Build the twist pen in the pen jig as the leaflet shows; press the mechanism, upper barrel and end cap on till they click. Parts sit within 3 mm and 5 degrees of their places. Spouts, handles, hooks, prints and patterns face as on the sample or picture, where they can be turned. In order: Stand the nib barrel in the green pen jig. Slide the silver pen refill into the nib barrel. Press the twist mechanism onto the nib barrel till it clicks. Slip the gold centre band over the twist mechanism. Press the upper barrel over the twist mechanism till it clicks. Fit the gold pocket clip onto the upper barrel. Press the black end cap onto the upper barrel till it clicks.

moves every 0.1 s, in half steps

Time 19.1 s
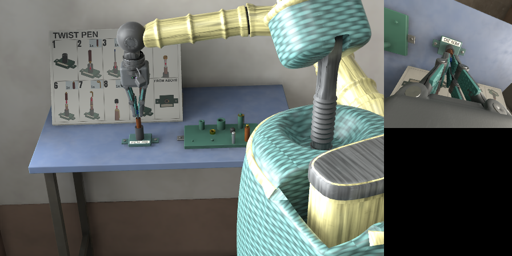C531 R451741665499600502400499496013e572672661

hold
hold
R501490498
R501472498
R505458498
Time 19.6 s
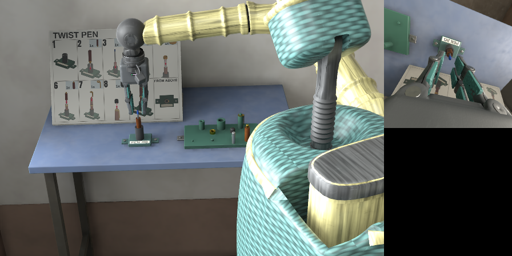C531 R451737665499600502400499496026e572671661

R512456499
R535468496
R565484491
R587500490
R597510488498500499500
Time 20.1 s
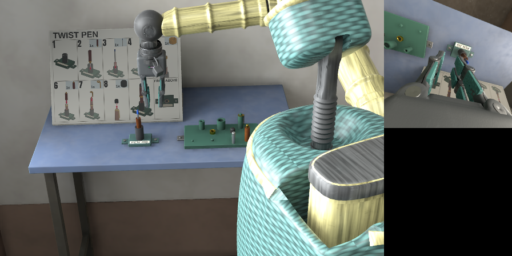C531 R467732663499600502400499496026e585666662

R600518485
R602522486
R602526486
R602528486
R600528485496500498500
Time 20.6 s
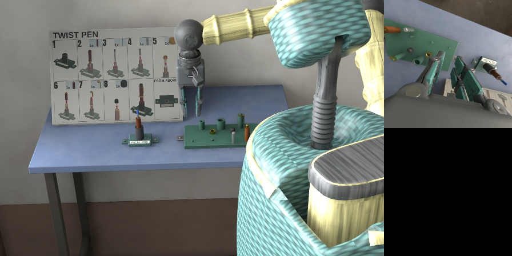C531 R491738660499600502400499496026e612667665

R600528487e594522500
R597530488e591524496
R588530488e584520493
R575526489e569518491
R559524491
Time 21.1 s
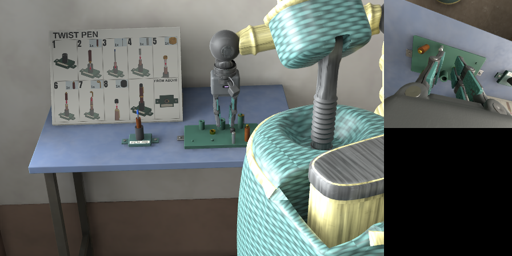C531 R518746656499600501400499496026e637672664

R538520493
R521514496
R510510498
hold
hold
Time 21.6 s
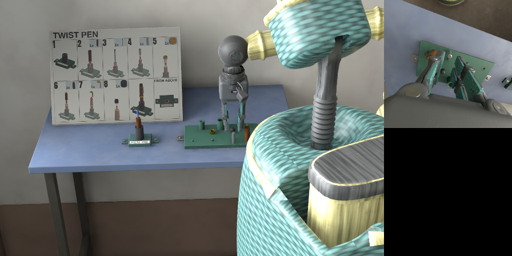C531 R522749656499600500400499496026e642674663

hold
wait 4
R500516500
R500532500
R502532501
R500520500
